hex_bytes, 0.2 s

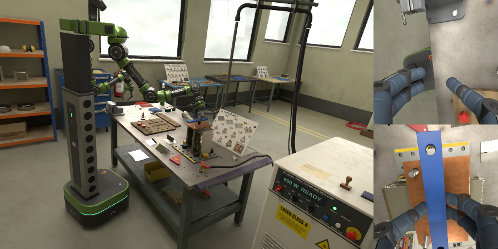R 145 590 1642, -1 100 0, -59 -1 81, 19, tips 0 -18 145, 12 19 147, -12 19 146. L -545 645 2207, -26 96 -12, 87 29 40, 30, tips 0 24 146, 12 -23 147, -12 -23 147. Base. Camera 1617, 4 36 93, 100 -10 0

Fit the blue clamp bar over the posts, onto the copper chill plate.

7DA7CE7FF800800800F6B800800800800800800800800800800800800800800800C28800800800800800800800800800800800800
